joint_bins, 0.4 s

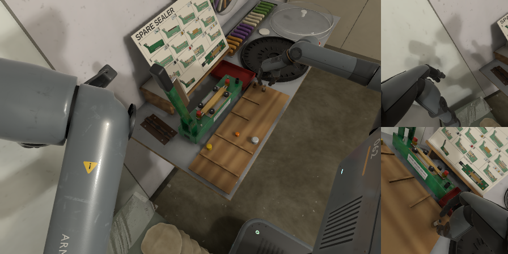R joints -24 52 16 99 71 -52 -28, 411 -554 908, 0 0 -100, 98 20 0, 11, tips 17 27 124, 25 66 125, 6 44 75, -13 40 66. L joints 65 63 -35 118 64 -97 58, 583 167 1311, 0 0 -100, -100 0 0, 96, tips 17 13 122, 29 -106 123, 6 -107 125, -18 -107 121. Torso joints 783. Base. Camera 265 214 1660, 34 -44 -83, -85 -53 -7

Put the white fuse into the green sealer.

130 126 124 123 127 131 125 17 128 131 128 128 124 128 128 128 128 128 128 128 128 128 128 128 128 128 128 255 128 128 128 128 128 128 128 128 128 128 128 128 128 128 128 128
